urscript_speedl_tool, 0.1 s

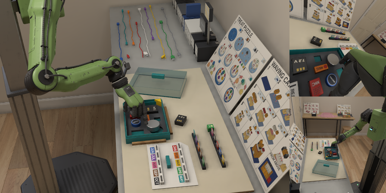R -81 904 1223, -2 100 4, 72 5 -69, 71, tips 15 -12 123, 15 104 124, 6 44 74, -10 40 66. Base. Camera 1789, -3 55 83, 100 5 0

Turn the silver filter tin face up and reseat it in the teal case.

speedl(in_tool([-0.144, 0.103, -0.014, -0.25, -0.49, -0.27]), a=5)
rq_move(122)
set_thumb([0.000, 0.058, 0.002])
set_index([0.000, -0.048, 0.001])
set_middle([0.000, 0.000, 0.000])
set_ring([0.000, 0.000, 0.000])
set_base([0.000, 0.000, 0.00])
